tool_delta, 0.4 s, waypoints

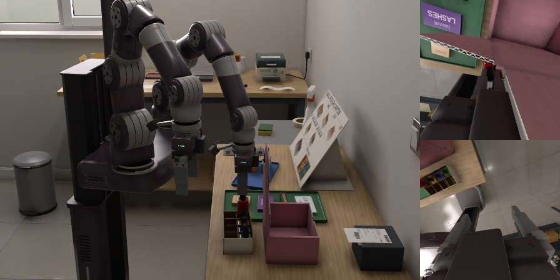R -57 531 1171, 0 100 0, -21 0 -98, 94. L 93 683 1443, 0 100 0, -1 0 -100, 16. Base. Camera 821, 0 34 94, 100 1 0

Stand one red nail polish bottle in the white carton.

R500500500500500500500 L501497526499500499484
